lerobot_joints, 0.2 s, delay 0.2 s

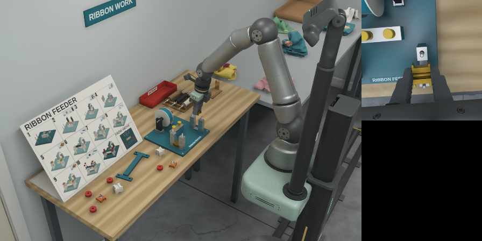R joints 7 22 0 119 2 32 -10, 501 -50 124, 14 0 -99, 2 -100 0, 25. Torso joints 559. Base. Camera -328 1265 1174, 47 -67 -58, -81 -58 1
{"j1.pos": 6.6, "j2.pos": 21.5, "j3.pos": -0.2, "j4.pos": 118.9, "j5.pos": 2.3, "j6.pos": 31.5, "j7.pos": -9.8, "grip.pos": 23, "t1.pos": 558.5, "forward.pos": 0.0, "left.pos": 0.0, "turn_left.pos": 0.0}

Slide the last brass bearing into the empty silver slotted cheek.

{"j1.pos": 6.6, "j2.pos": 23.5, "j3.pos": -0.4, "j4.pos": 119.7, "j5.pos": 2.2, "j6.pos": 28.8, "j7.pos": -9.3, "grip.pos": 17, "t1.pos": 558.6, "forward.pos": 0.0, "left.pos": 0.0, "turn_left.pos": 0.0}
